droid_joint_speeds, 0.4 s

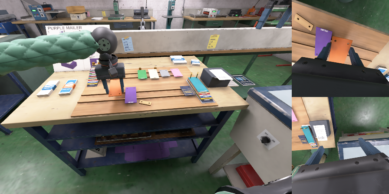R joints 0 113 14 91 114 -102 7, 599 -718 308, 0 0 -100, 0 -100 0, 110. L joints 97 34 -84 122 100 -95 -95, 587 15 81, 0 0 -100, 7 100 0, 57. Torso joints 472. Camera 142 -24 400, 74 -18 -65, -24 -97 0

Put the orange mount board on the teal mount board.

[0.00, 0.00, 0.00, 0.00, 0.00, 0.00, 0.00, 0.00, 0.09, -0.36, -0.05, -0.25, 0.04, 0.05, 1.35, 0.51, 0.001]
